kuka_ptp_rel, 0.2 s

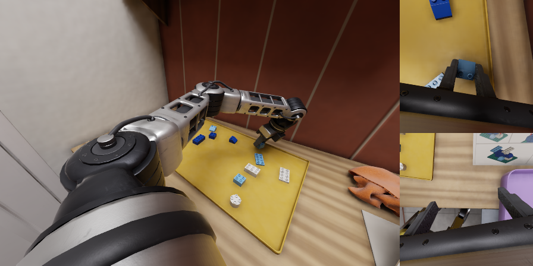R joints -22 142 56 129 -52 58 32, 328 -91 247, 27 22 -94, 64 -77 0, 110. L joints 90 43 -100 69 -106 91 118, 547 384 41, 0 38 -92, 100 0 0, 30. Torso joints 326. Base. Head 62 34. Camera 82 79 418, 39 74 -56, 88 -47 0

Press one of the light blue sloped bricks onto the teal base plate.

R: PTP_REL {A1 -0.04, A2 0.04, A3 -0.01, A4 -0.05, A5 0.00, A6 -0.01, A7 -0.02}
L: PTP_REL {A1 3.77, A2 0.47, A3 1.30, A4 0.60, A5 1.02, A6 4.31, A7 -1.53}
L: GRIP(0.0)
